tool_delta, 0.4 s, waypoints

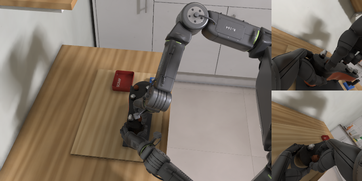R 16 970 886, 1 100 -1, -48 1 88, 15, tips 13 20 104, 12 59 105, 5 36 62, -8 34 56, -18 33 50. L -1 1011 883, 14 26 96, 99 0 -15, 59, tips 13 -5 105, 17 -77 106, 4 -76 105, -11 -75 102, -23 -73 92. Base. Camera 1118, 0 68 73, 100 0 0

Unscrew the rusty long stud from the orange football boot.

R501499497499500575498t499502500i501497499m500500500r500500500l500500500 L500500500500500500485t502470495i500517500m500510499r501505500l500499499 B500500500
